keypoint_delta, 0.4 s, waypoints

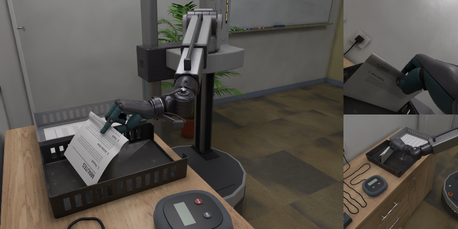R -173 333 677, -71 64 -31, -58 -77 -26, 0, tips 15 45 118, 16 59 122, 7 32 70, -8 28 64, -17 31 56. Camera 1216, 0 39 92, 100 1 0

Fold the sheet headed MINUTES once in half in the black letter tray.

R535556516497499505497499506t501509496i503483494m500500501r500500499l501500501
